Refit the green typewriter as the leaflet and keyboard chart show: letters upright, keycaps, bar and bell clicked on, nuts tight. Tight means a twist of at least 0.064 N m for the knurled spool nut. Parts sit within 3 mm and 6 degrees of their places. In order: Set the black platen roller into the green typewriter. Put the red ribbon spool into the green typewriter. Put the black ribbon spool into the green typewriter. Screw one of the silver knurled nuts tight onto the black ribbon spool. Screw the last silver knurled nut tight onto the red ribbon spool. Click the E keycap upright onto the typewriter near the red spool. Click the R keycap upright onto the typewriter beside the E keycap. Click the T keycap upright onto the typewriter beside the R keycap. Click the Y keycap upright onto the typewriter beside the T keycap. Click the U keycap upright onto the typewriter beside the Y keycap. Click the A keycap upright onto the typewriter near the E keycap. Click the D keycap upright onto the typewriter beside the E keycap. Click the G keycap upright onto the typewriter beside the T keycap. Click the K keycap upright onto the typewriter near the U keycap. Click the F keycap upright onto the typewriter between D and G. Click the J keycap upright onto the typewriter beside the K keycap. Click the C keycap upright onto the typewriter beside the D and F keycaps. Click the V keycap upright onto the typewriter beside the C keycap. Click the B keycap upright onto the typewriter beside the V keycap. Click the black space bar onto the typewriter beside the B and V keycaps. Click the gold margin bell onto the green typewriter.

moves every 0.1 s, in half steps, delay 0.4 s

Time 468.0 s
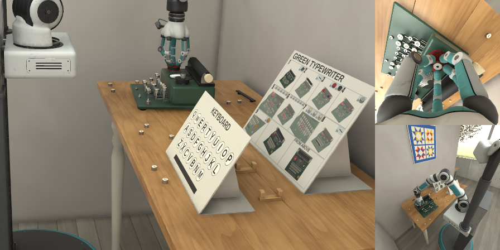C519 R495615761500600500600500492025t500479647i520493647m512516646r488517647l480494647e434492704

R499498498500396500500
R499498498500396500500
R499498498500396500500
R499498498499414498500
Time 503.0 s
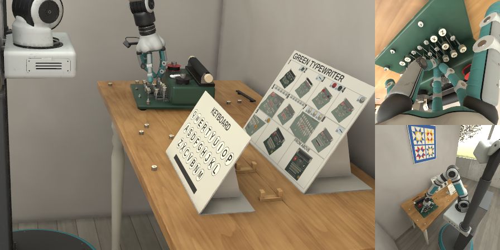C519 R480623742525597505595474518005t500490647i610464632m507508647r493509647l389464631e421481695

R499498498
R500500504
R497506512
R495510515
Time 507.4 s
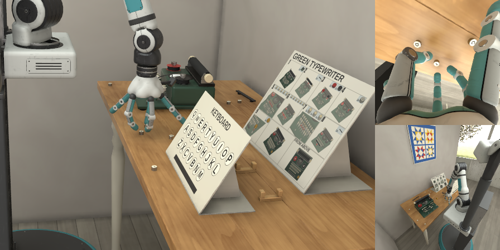C519 R477637643499600500477500403045t500470647i612464630m518525647r482524647l387463629e434483655

R494502496500504500500
R489508494500506500500
R490514496500504500500
R495518498
R498516501
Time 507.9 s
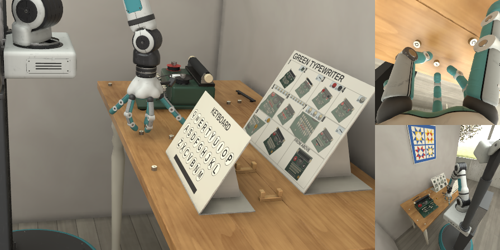C519 R477637643500600500477500403045t500470647i612464630m518525647r482524647l387463629e434483655

R500510500
hold
hold
Rt500502500i501499499m499499500r501499500
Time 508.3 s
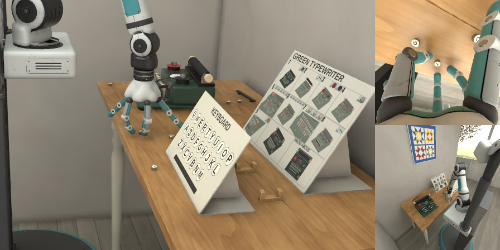C519 R475640642500600500474500403045t500470647i612464630m518525647r482524647l387463629e436484654

Rt500505500m497496500r503496500
Rt500508500m495494500r505494500
Rt500510500m494492500r507491500
Rt500511500m493491500r507491500
Rt500511500m493490500r507490500
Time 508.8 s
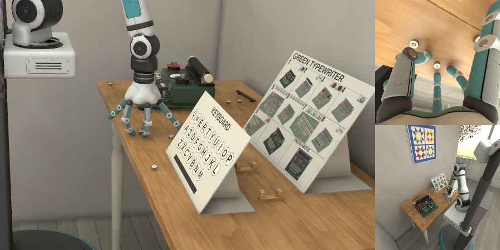C519 R475642642500600500475500403043t500471646i612464630m518524646r482524646l387463629e437485654

Rt500502499m499498499r501498499l501500500
Rt500505498i498501502m497496498r503496498l503501503
Rt500505498i495502504m497497498r503497498l505502504
Ri494502505l504502504
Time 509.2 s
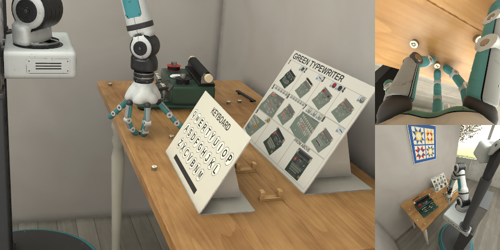C519 R475641642500600500475500403021t500483647i612463630m511515647r489515647l387463629e437485654

Ri495502504r502497499l504501503
Ri494502505l506502504
Rt500503498i494502505l503501502
R498496501i495502504
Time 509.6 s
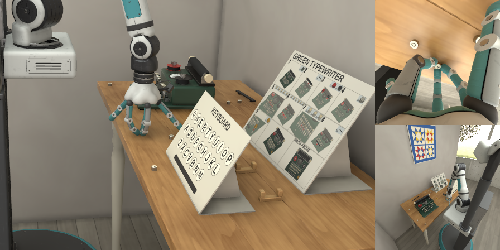C519 R475642642500600500475500403012t500487646i609465633m509512646r492512646l392465633e437485653

R499476503500498500500i498501501l496499497
R499452509499494498500
R501430532500478496500i499500500
R501422558500458496500i497501502
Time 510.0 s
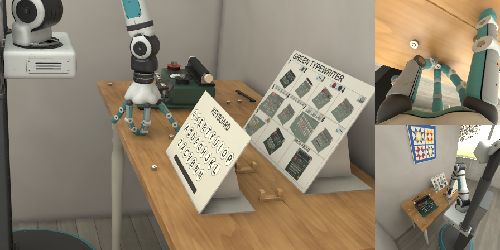C519 R475642642500600500474500403012t500487646i603467638m509512646r492512646l400467640e437485653

R505432585500440494500
R506448602499430492500
R506462612498426490500
R506474617498424490500
